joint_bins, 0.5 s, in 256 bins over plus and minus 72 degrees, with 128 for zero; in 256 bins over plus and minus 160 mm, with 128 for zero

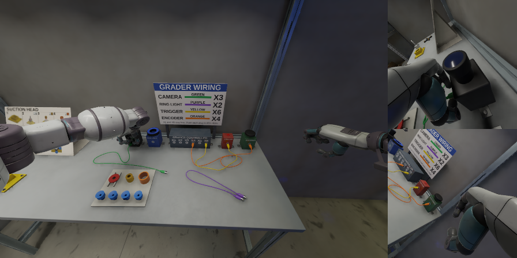R joints 105 97 -92 117 85 -25 -10, 628 -502 1101, 41 -1 -91, 81 47 36, 16, tips 24 32 133, 26 84 135, 9 54 93. L joints 101 45 -97 78 57 -99 131, 801 440 927, 3 2 -100, 10 -99 -1, 17, tips 24 -32 133, 25 -84 135, 8 -54 93. Torso joints 505. Base. Camera 187 3 1491, 82 3 -57, 4 -100 0

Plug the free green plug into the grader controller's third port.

128 128 128 128 128 128 128 35 128 128 128 128 128 128 128 128 128 135 138 127 159 120 124 133 35 128 128 128 128 128 128 128 128 128 128 128 128 128
